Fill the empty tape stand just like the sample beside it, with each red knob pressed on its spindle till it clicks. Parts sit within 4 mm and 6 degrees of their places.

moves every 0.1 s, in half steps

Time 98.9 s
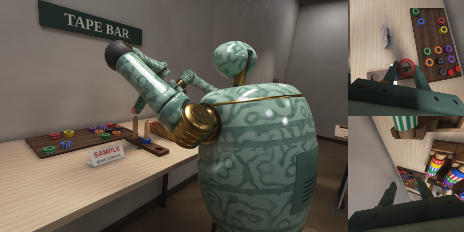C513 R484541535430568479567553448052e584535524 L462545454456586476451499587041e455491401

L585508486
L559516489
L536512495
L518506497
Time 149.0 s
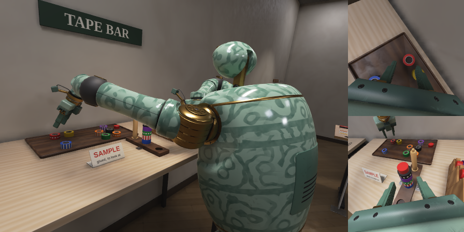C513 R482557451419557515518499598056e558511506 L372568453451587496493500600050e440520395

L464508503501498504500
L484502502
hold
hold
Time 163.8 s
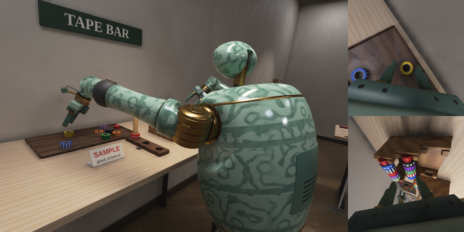C513 R526549559429568480566553447052e618536527 L377569465450587496492499600050e444522406

hold
hold
L501512504
L501526508498500500500
L501546510
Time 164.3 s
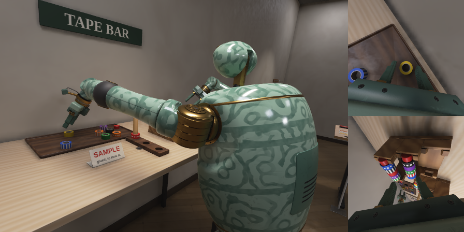C513 R526548559429568480566553447052e618536527 L377572466450587496492500600050e444523407

L499556508
L498548502
L502530500
L502514500
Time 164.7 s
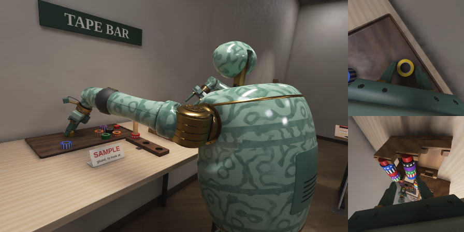C513 R526549559429568480566553447052e618536527 L377582467450587496492500600050e444529409

L502504500500500500487
hold
L500496498
L500496498
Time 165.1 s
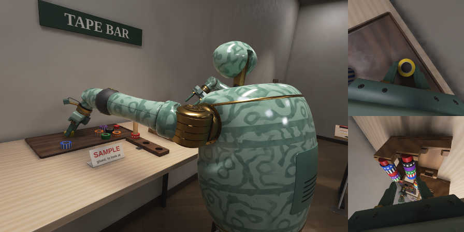C513 R526549559429568480566553447052e618536527 L377582467450587496492500600040e444529409

hold
L502498500500500500496
hold
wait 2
L500482498
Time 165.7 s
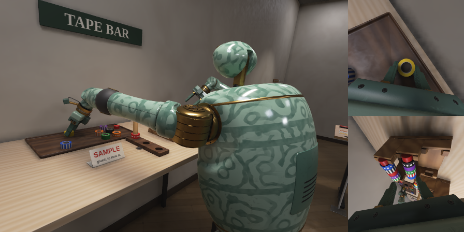C513 R526549559429568480566553447052e618536527 L377582467450587495492501600040e444529410

L506462499
L528440500
L555428500502500500500
L583430498
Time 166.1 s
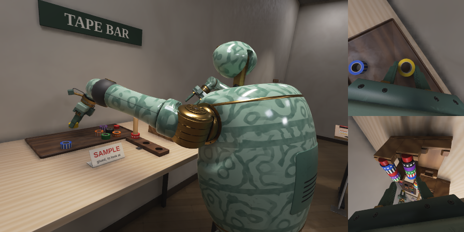C513 R526549559429568480566553447052e618536527 L385569467450586496492499600040e443521405

L603442499
L613448500
L615450500
L615450498
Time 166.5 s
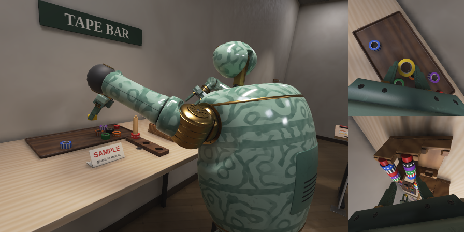C513 R526549559429568480566553447052e618536527 L408558467450586496492500600040e443510397

L615448500500500498500
L615448502
L617450501
L619456501
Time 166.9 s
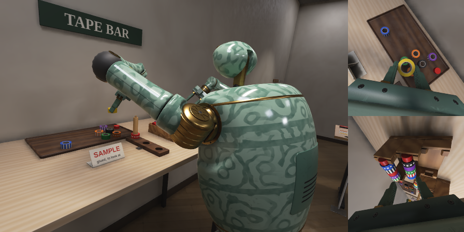C513 R526549559429568480566553447052e618536527 L433548467450586496492500600040e448500397

L617466499
L609488499
L593508501
L567516501
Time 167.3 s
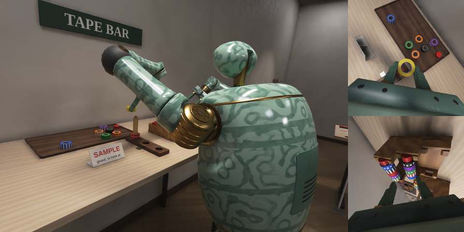C513 R526549559429568480566553447052e618536527 L454547467449586496492500600040e453494402

L540512500502500498500
L520506499
hold
hold
hold
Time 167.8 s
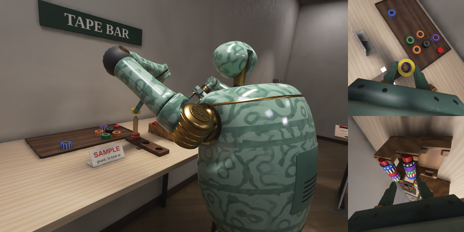C513 R526549559429568480566553447052e618536527 L457548467450587496492500600040e453495403

hold
L502512500
L502526500
L502532500
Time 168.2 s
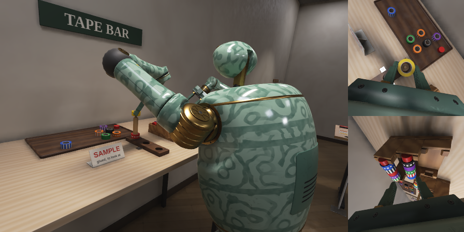C513 R526549559429568480566553447052e618536527 L458552467450587496492500600040e453496404

L502534498
L502548498
L502564498
L502572500
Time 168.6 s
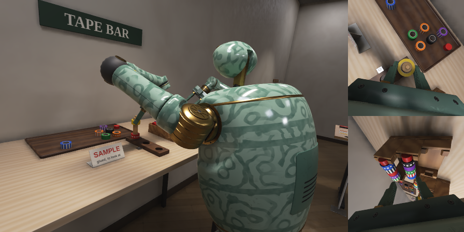C513 R526549559429568480566553447052e618536527 L458561467450587496492500600040e450502406

L502570500
L502552498
L502532498
L500514498
